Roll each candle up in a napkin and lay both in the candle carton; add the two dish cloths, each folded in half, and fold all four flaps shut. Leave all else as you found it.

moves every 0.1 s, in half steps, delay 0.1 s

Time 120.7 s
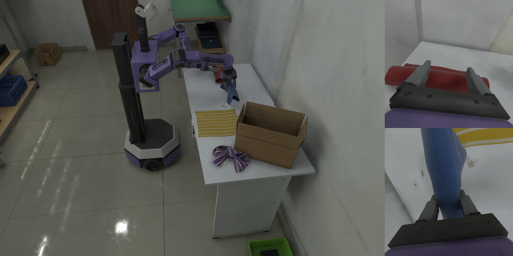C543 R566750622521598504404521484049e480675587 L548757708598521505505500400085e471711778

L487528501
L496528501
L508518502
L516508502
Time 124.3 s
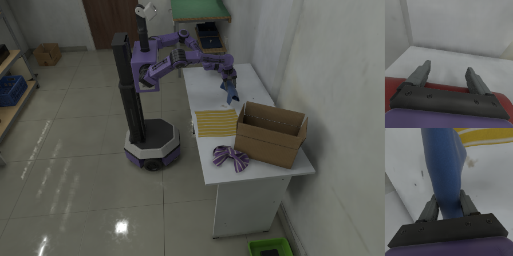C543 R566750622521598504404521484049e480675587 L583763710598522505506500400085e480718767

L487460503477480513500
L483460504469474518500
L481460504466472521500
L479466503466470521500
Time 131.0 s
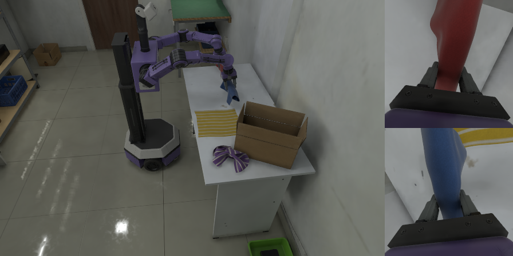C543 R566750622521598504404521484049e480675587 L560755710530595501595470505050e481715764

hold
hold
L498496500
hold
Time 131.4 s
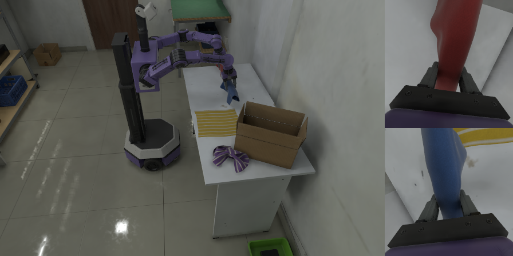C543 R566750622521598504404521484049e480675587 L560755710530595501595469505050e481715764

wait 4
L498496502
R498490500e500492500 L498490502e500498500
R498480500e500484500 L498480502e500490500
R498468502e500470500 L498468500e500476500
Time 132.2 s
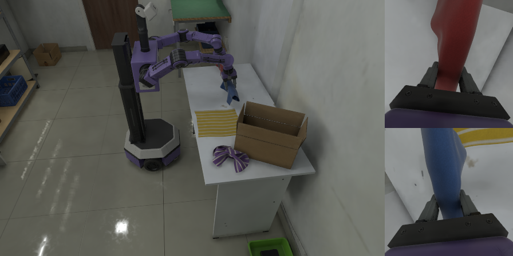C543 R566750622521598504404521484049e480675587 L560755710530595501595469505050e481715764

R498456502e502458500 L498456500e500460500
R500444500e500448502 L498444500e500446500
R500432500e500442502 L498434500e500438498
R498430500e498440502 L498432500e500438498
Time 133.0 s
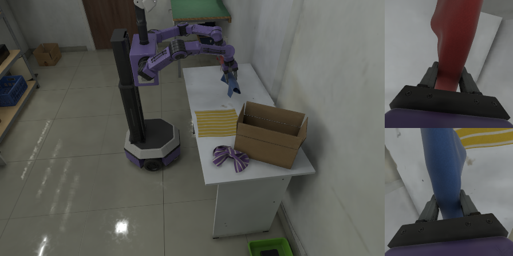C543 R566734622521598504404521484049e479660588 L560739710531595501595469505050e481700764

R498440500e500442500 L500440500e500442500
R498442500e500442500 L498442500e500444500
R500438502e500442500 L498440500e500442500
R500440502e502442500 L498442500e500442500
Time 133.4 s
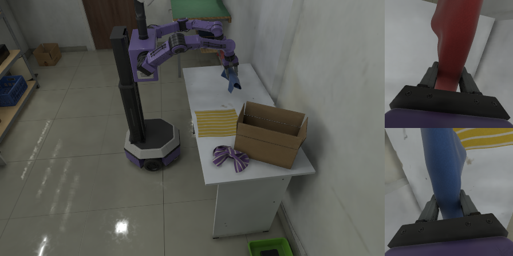C543 R566725622521598504404521484049e479651587 L560730710531595501595469505050e481691764

R498438500e500442500 L498440500e500440500
R498442500e500442500 L498442500e500442500
R498440500e500442500 L498440502e500442500
R498440500e500442500 L498438502e500442500
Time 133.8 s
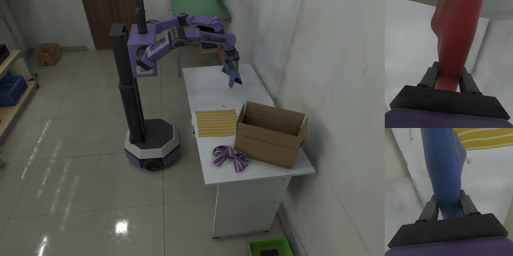C543 R566716622521598504404521484049e479642587 L560721710530595501595470505050e481682764

R498440500e500442502 L498438502e500442500
R498440500e500444502 L498440500e500442500
R498444500e500446500 L498446500e500446500
R498444500e500446500 L498446500e500446500
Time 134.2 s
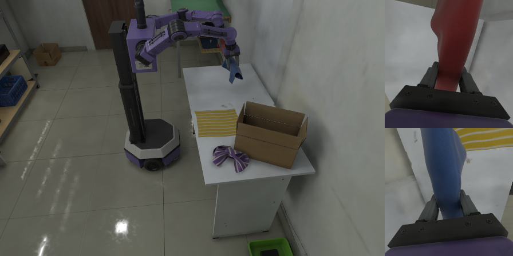C543 R566707622521598504404521484049e479633588 L560712710530595501595470505050e481673764

R498444500e502446500 L498446500e500446500
R498444502e502446500 L500442500e500446500
R498442502e500444500 L498442500e500444500
R498444502e502444500 L498444500e500446500
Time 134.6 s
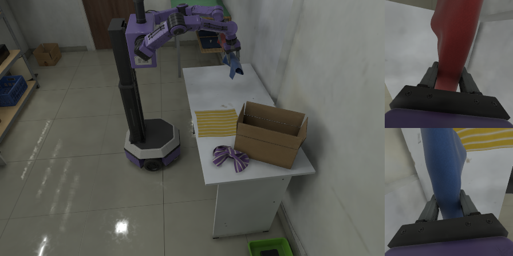C543 R566699622521598504404521484049e479625587 L560704710530595501595470505050e481665764

R498452500e502446500 L498452500e500448502
R498464500e504456501 L498464502e500460502
R498478500 L498476502
hold
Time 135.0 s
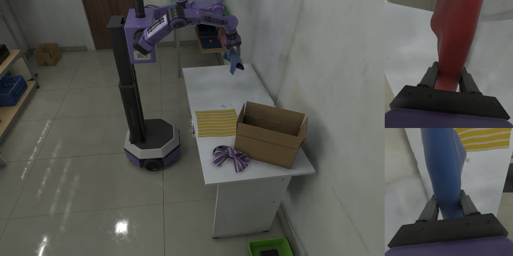C543 R566691622521598504404521484049e480617587 L560696710531595501595469505050e481657764

L500494500
hold
hold
hold
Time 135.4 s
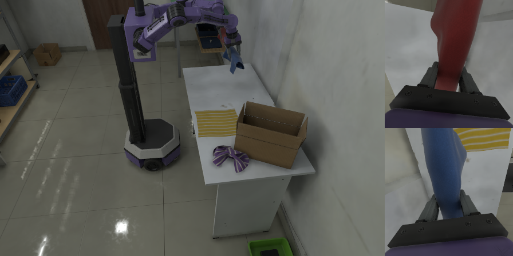C543 R566690622521598504404521484049e480615587 L560695710530595501595470505050e481656764

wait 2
B500500499
B500500497
B500500494
L498496500 B500500491
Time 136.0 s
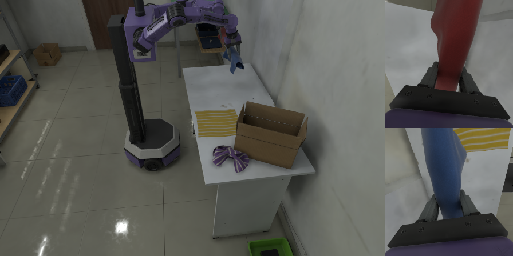C543 R565690622521598504404521484049e480615587 L560695709530595501595469505050e481656764

B500500489
B500500487
B500500485
B500500483
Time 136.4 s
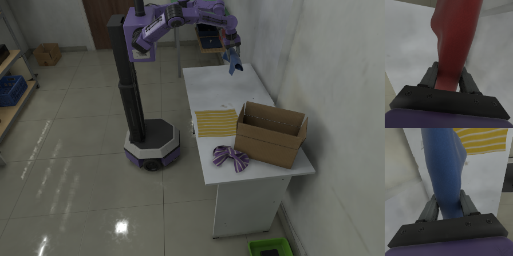C543 R564690617521598503403521487049e477615585 L561695704531595500595469502050e484656762

B500500482
B500500481
B500500481
B500500482
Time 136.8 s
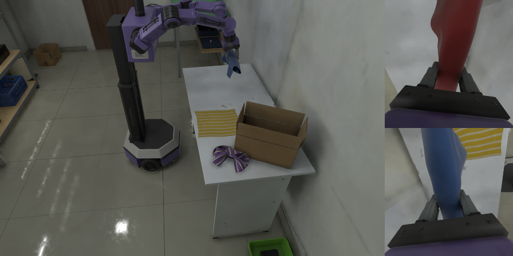C543 R561690609521598502403521492049e473615582 L563695696530595499595469497050e488656758

B500500483
B500500484
B500500485
B500500488
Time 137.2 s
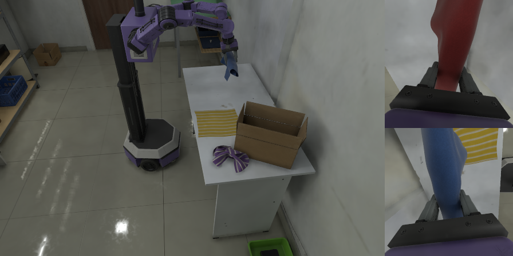C543 R558690602521598501402521497049e469615578 L564695689530595497595469493050e493656754

B500500490
B500500493
B500500495
hold
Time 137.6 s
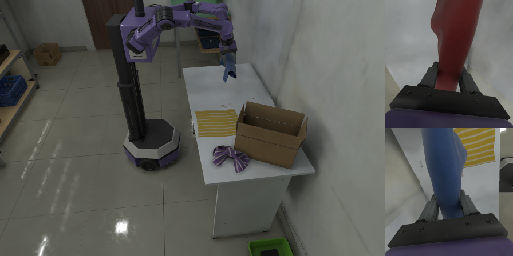C543 R556690598521598500402521499049e466615577 L565695685530595497595469490050e495656751

B500500498
B500500496
B500500493
B500500490
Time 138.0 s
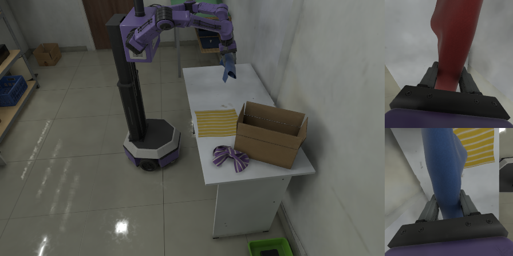C543 R556690596521598500402521500049e466615576 L565695684530595496595469489050e496656750

B500500487
B500500485
B500500484
B500500483
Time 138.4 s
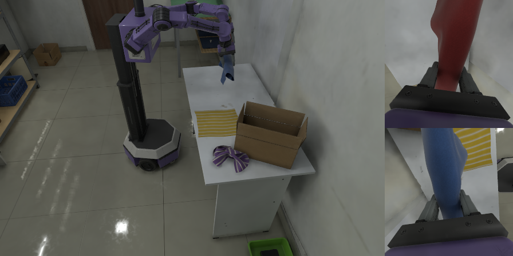C543 R553690591521598499402521503049e462615574 L565695678530595495594470486050e498656747

B500500482
B500500481
B500500482
B500500483
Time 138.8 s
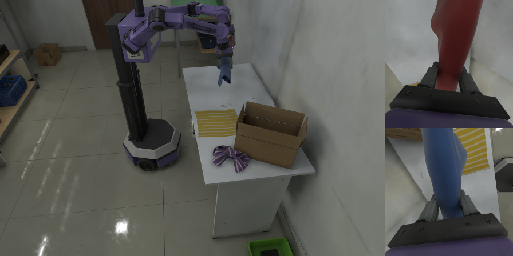C543 R549690584521598498403521508049e458615572 L565695670530595494593469481050e502656743

B500500484
B500500485
B500500487
B500500490
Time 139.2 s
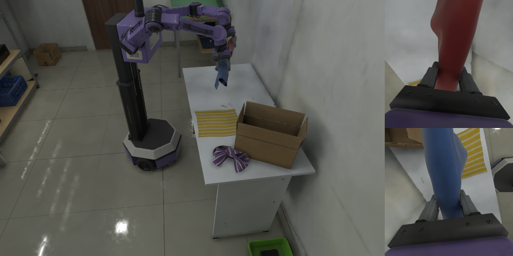C543 R545690577521598498403521513049e453615569 L565695663530595492592469477050e505656738

B500500493
hold
B500500498
B500500498
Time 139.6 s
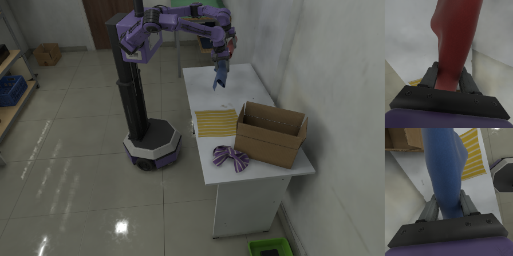C543 R544690575521598497403521514049e451615568 L565695660529595492592469476050e507656736

B500500495
B500500493
B500500489
B500500487
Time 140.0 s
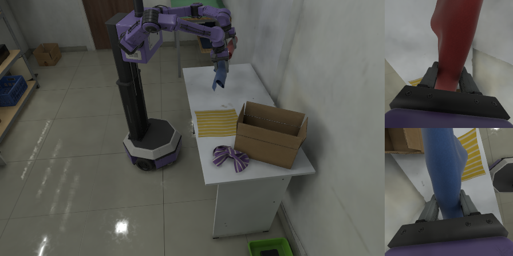C543 R542690573521598497403521516049e450615568 L565695658529595491592469474050e507656735

B500500485
B500500484
B500500483
B500500482
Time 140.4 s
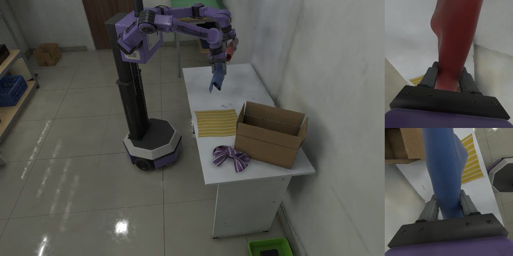C543 R538690567521598496404521520049e446615566 L565695651529595490591469471050e510656731

B500500482
B500500482
B500500482
B500500484
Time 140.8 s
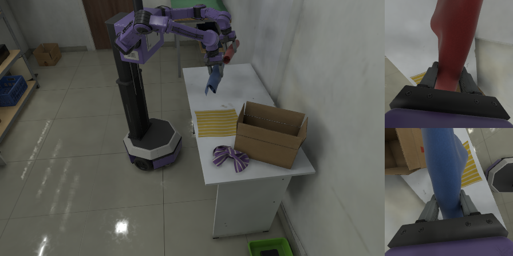C543 R533690561520598495405521524049e441615564 L563695643528595489589469466050e513656725

B500500486
B500500488
B500500490
B500500493
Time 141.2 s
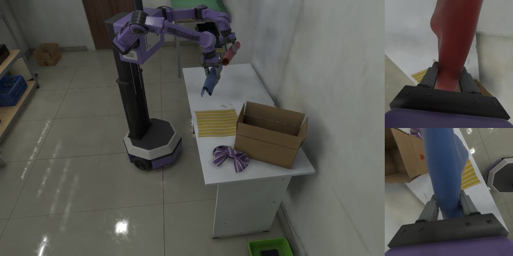C543 R529690556520598494406521528049e437615563 L562695637528595488588469463050e515656721

B500500496
hold
B500500498
B500500495
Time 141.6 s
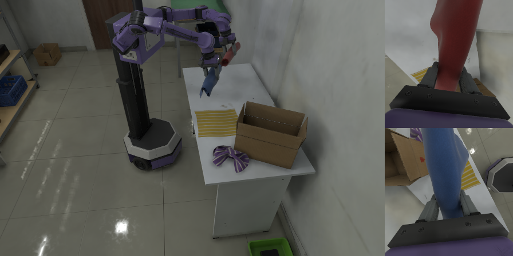C543 R528690555520598494407521529049e435615562 L562695635528595488587469462050e516656719

B500500492
B500500489
B500500487
B500500485
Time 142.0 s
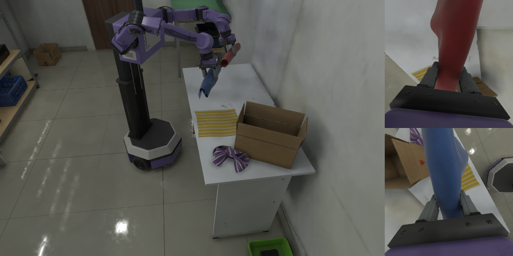C543 R525690552520598493407521531049e433615562 L561695632528595487586469460050e517656717

B500500483
B500500482
B500500482
B500500482
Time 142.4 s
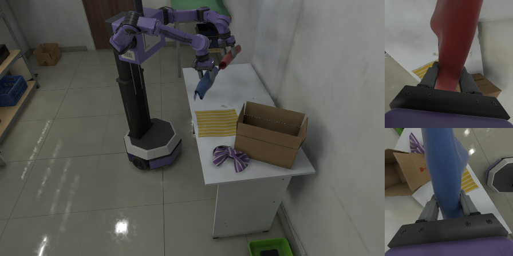C543 R520690546520598493409521535049e428615560 L559695624527595486584469456050e519656712

B500500482
B500500482
B500500484
B500500486
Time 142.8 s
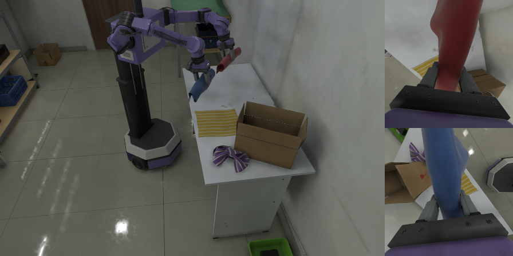C543 R513690541519598492411521540049e423615559 L557695617526595484582469452050e521656706

B500500489
B500500491
B500500494
B500500496
